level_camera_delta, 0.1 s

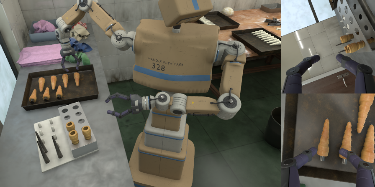R -454 771 1203, 11 97 -20, -93 3 -36, 50, tips 0 -33 146, 0 33 146. L -136 640 692, -99 11 -1, 11 95 -30, 37, tips 0 27 146, 0 -26 146. Base. Camera 863, 0 63 77, 100 0 0

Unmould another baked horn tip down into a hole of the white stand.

R503510521502510496501t500500500i500500500 L500500500500500500501t500500500i500500500 B500500500
